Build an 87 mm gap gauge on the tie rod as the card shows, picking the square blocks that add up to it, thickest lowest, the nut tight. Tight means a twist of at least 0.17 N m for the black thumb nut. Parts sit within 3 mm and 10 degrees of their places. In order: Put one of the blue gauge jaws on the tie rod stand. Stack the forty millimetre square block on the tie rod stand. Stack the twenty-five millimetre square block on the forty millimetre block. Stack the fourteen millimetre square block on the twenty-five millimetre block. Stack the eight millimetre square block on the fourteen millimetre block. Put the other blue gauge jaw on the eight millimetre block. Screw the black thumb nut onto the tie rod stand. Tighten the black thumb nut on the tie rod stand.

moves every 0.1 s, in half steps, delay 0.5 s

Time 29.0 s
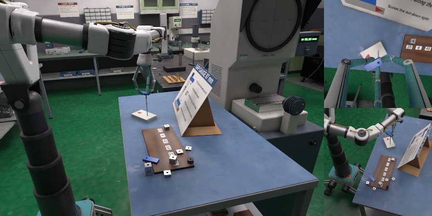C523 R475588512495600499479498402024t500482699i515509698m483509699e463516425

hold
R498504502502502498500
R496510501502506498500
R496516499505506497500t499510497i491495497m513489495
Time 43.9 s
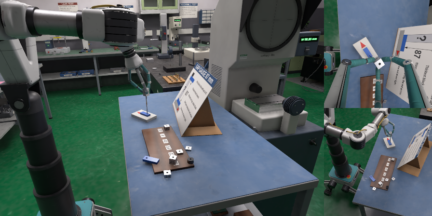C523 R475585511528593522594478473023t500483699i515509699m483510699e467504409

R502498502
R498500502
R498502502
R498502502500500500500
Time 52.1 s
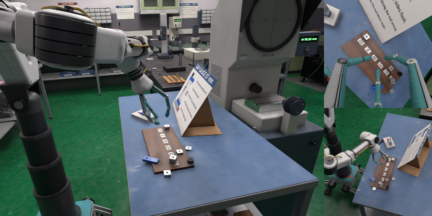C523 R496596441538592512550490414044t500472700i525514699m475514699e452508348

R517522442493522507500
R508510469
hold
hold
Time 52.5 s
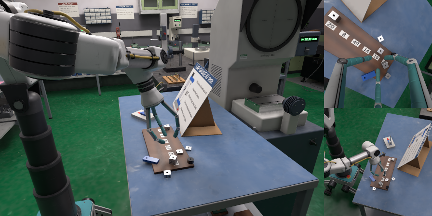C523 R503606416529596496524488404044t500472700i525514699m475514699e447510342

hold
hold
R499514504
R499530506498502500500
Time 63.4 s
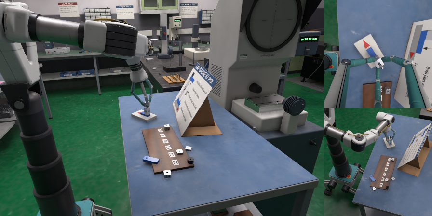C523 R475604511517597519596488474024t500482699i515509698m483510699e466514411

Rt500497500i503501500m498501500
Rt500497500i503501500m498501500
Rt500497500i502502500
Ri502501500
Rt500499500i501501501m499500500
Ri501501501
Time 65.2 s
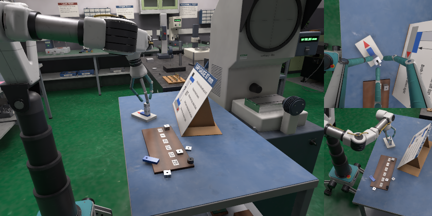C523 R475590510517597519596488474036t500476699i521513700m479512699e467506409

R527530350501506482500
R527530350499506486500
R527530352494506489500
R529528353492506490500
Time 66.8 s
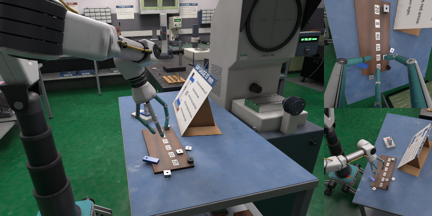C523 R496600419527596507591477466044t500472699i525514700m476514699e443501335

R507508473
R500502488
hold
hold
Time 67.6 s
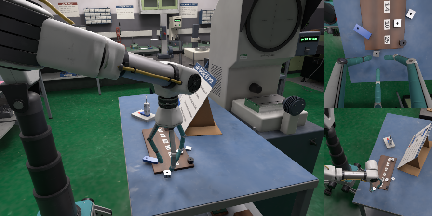C523 R502609391500600500594500465044t500472699i525514700m476514699e442503334

R511524508489510480500
R514532511489512474500
R512534510492510478500
R507534507495506485500
R502528502
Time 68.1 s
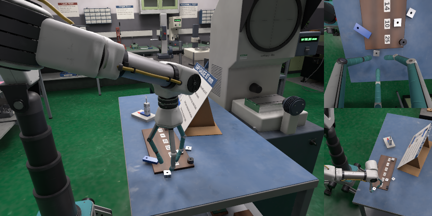C523 R502610391503600499593497464044t500472699i525514700m476514699e442503335

R500522500499502496500
R499510494
R500502488
R501500482
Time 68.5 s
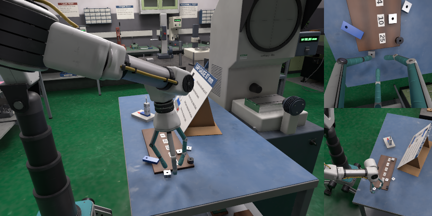C523 R506616392514599493590484459044t500472699i525514700m476514699e443504336

R504500478
R504500478
R502498480t500499501
R498488487
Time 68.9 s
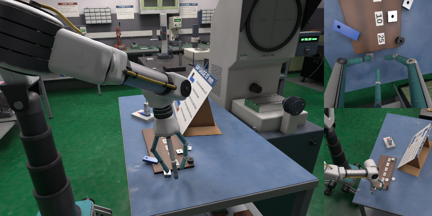C523 R506618392516598493589483458043t500472699i525514700m476514699e443505337

R494478497501500504500
R484476511506500513500
R471482523510500522500
R467490526512500525500t500501500
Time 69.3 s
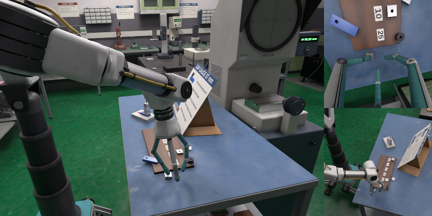C523 R507618388516598493589483458043t500472699i525514700m476514699e442505335

R473494524511500520500
R483494515506500513500
R490496508
hold
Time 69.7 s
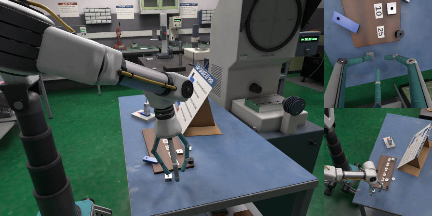C523 R505616388512599495590487458044t500471700i525514700m476514699e441505334

hold
hold
R496508499500502500500
R495518495500504500500
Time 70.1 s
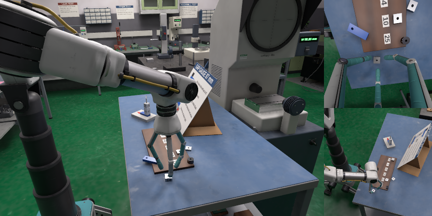C523 R501615392501600500591499458043t500472700i525514700m476514699e442506335

R495528495
R496534497
R498530502
R498522502
hold
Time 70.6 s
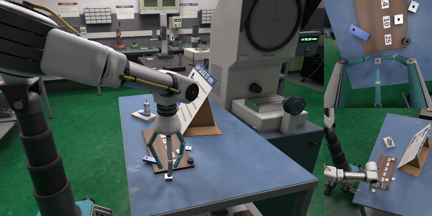C523 R500616392500600500590500457043t500472700i525514700m476514699e442506336

R498502502
hold
Rt500504500i497499500m502499500
Rt500506500i495498500m504498500
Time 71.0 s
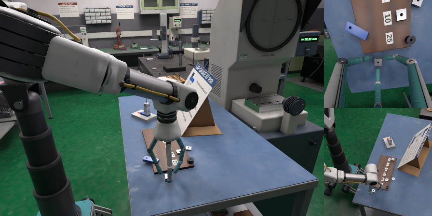C523 R500622391500600500590500456043t500472700i525514700m476514699e443509337

Rt500506500i495497500m504498500
Rt500506500i495497500m504498500
Rt500506500i495497500m504498500
Rt500506500i495497500m504498500
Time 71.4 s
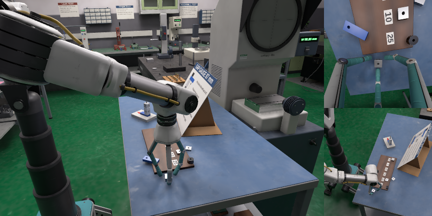C523 R500623391500600500590500456042t500473700i524514700m476514699e443509337

Rt500501499i499499499m504498500
Rt500504498i495497498m504498499
Rt500509497i490494496m508495497
R498498502i489494497m508495497
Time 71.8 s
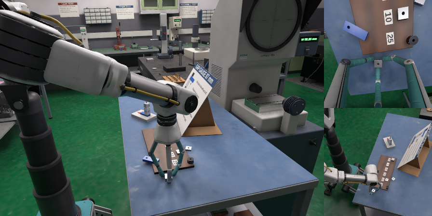C523 R500623391500600500590500456028t500481700i518510700m481511699e443509337

Rt500507498i491494497m506496497
hold
Rm507497498
hold
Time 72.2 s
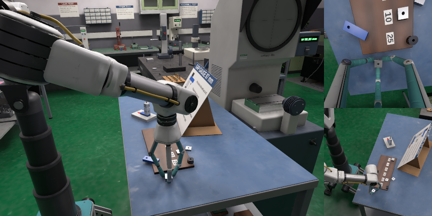C523 R500623391500600500590500456025t500483699i517511699m483510699e443509337

hold
R498488502
R498476502
R498456502
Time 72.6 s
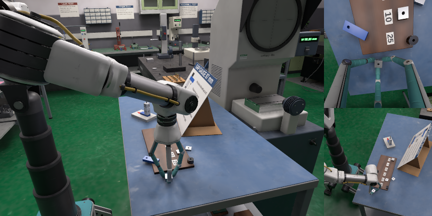C523 R500623391500600500590500456025t500483699i517511699m482510699e443509337

R497434504e492470486
R496402509500502498500e488456479
R492378521501504494500
R480386553505512483500i491492497m509496498
R469410590507518471500t500507498i490491496m510496497
R462438619511524461500t500508498i489491496m511495497
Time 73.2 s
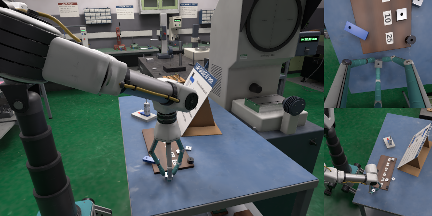C523 R500619391500600500590500456025t500483699i517511699m482510699e442507335

R459452635515526460500i489492496m510495497
R457462645519528463500
R456464651522528467500e542500546
R457468655525528476500t500507498i490494497m508496497e555506567
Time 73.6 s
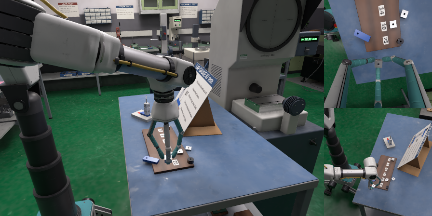C523 R499600398509600502587493451025t500483699i517510699m483511699e439499331

R459470655525528484500t500506498i492495497m506497498e561506578
R459472655527528497500
R461472656526526505500i491493497
R463476656522526512500i489492496m508496497
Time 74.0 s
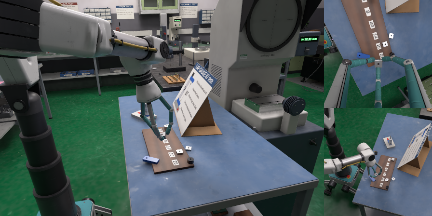C523 R494592422532595508575480437025t500483699i517510699m484510699e444498336

R465480658515526519500t500507498m509495497
R467484661507526526500t500508498i488492496m510495497
R468488663499526530500e550510670
R468492665492526535500
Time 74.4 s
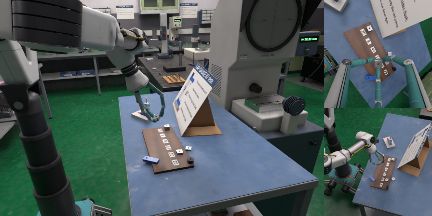C523 R488587449538591516563487423025t500483699i517510699m483511699e455500351

R469496661487526538500i489492496
R471496649485524538500
R474498629486520534500
R480498598489514524500
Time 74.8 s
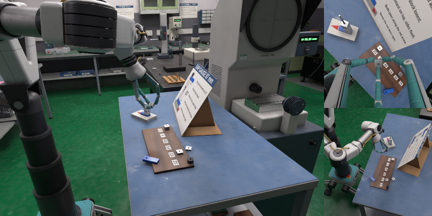C523 R483585472530594517553498415025t500483699i517510699m483510699e465503377

R486498567493510515500
R492496535497506508500
hold
hold
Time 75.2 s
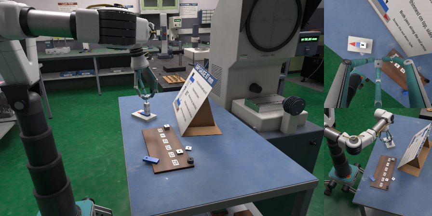C523 R476585500508600505538501407025t500483699i517510699m484510699e467505408

R498498502t500505499i492495498m506497499
hold
Ri491494497m506497498
R499500506498502500500
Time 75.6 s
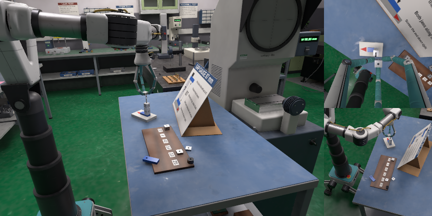C523 R474585508500600501534501406025t500483699i517510699m484510699e466506419

R501502516498504500500
R504506523498506500500
R506508525498506500500
R503508519
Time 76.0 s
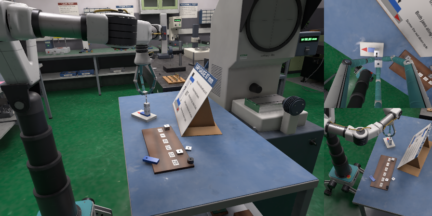C523 R474585508501600501534501406025t500483700i517510700m483511699e466506419

R502508511
R499508506
R497508504
R498508502
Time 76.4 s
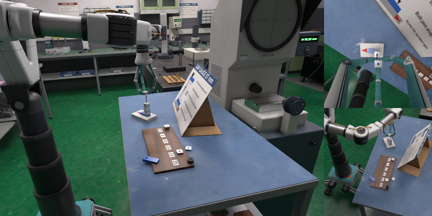C523 R475586511500600500531500405025t500483700i517510700m483510699e465507423

R498508502
hold
R498502502
hold
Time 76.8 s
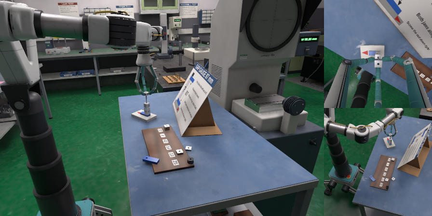C523 R476588512500600500530500405025t500483700i517510700m483510699e464508424

hold
hold
R498504502
R498512502500500502500
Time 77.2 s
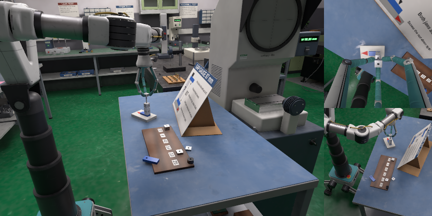C523 R476589512500600500530500405025t500483700i517510700m483510699e464508424

R498516502
R498516502
R496512501
R496510501
R496506501
hold
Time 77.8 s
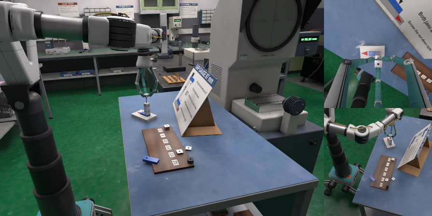C523 R476591512500600500530500405025t500483700i517510700m483510699e464509425

R498500502
hold
hold
R498508502
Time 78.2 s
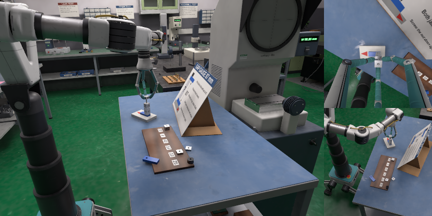C523 R475593512500600500530500405025t500483700i517510699m483510699e464511425

R498518502t500506498m506496498
R498526502
R498524502
R498518502
R498512502t500504499i493496498m505497499
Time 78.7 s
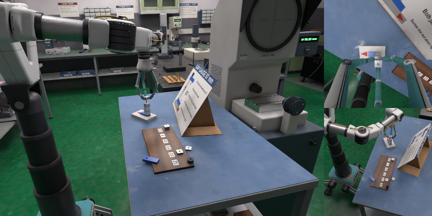C523 R475594512500600500530500405025t500483700i517510699m483510699e464511425

R498508502t500501500i498499500m502499500
Rt500499500i501500500m500501500
Rt500499500i501500500m499501500
Rt500498500i502501500m498501500
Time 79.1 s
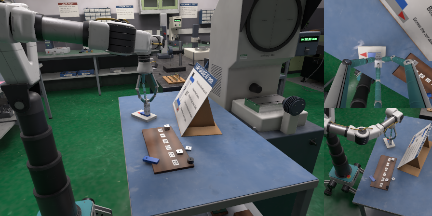C523 R475598512500600500530500405025t500483699i517510699m483510699e463513425

Rt500497500i502501500m498501500
Rt500494500i504502500m497502500
Ri502501500m498501500
hold
hold
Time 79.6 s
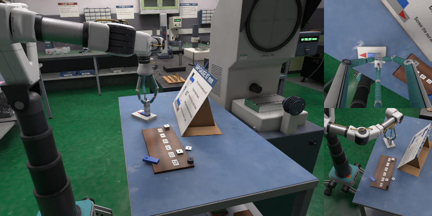C523 R475599512500600500530500405029t500481700i519511700m481511700e463514425

hold
hold
R498484500
R498464502
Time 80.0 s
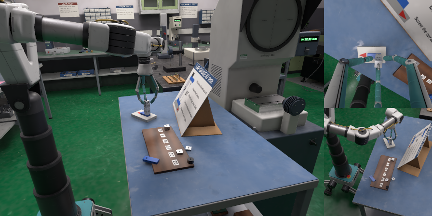C523 R475599512500600500530500405037t500475700i522513700m479513700e463514425

R498432502
R498408498500498498500
R508408477506494489500
R519430453514492480500t500498500i502501500m498501500
R531466428520488471500t500497500i503501500m497502500
R540496416523486465500t500497500
R541518408523484464500
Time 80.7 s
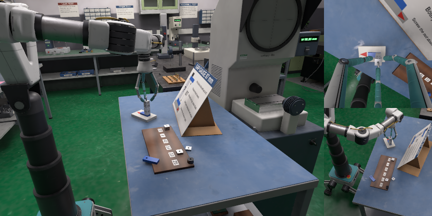C523 R476590512500600500530500405037t500475700i522513700m479513700e464509424

R544526402521484461500
R550532391515482462500
R558534385508480465500
R565536378497480473500
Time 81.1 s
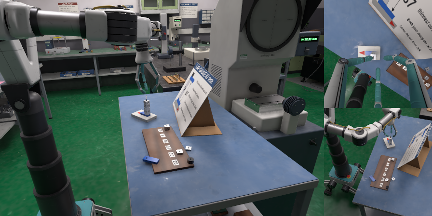C523 R480582505512599508535503406042t500473700i524514700m476514700e468503407

R569538376489480480500
R573540377481480492500
R575542380477480502500
R574542385475482516500
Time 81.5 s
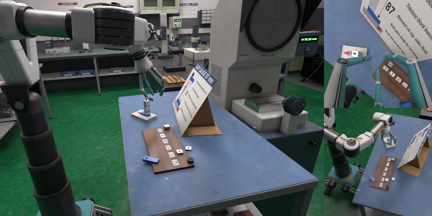C523 R490586488532592522545505411044t500472700i525514700m476514700e466504382

R572544393475482526500
R567544402475482534500
R563544412477482536500
R557540421479484537500
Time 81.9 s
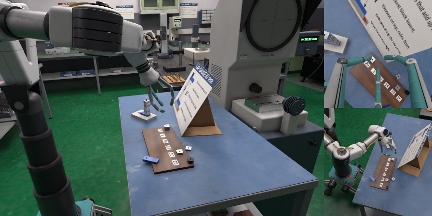C523 R503593467539590520556495417044t500472700i525514700m476514700e461505366

R551536430481486535500
R538528446487488528500
R525518464490492519500
R512510480
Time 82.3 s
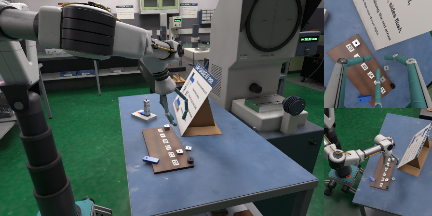C523 R514602448523597510565493425044t500472700i525514700m476514700e461506365

R504502491497498504500
hold
hold
hold
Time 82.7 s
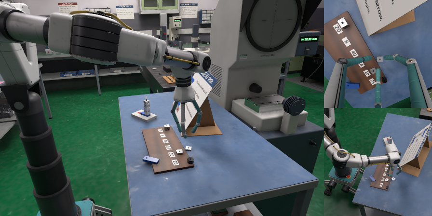C523 R522608436503600502572499431044t500472700i525514700m476514700e462510372

R502504498495500495500
R507514493492500490500
R514528488485500483500
R519538485482500478500
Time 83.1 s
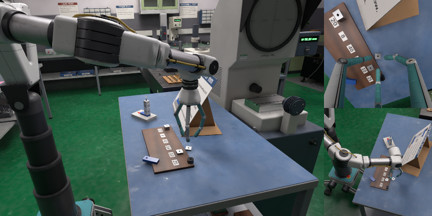C523 R523609434500600500573500432044t500472700i525514700m476514700e463511373

R517542487483500481500
R510540490
R505532497
R502522500498500498500
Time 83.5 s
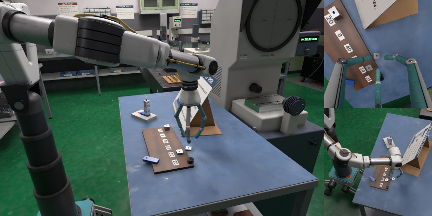C523 R525612432506600494573492432044t500472700i525514700m476514700e463511374

R506510503
R511504504
R517502505
R517500505
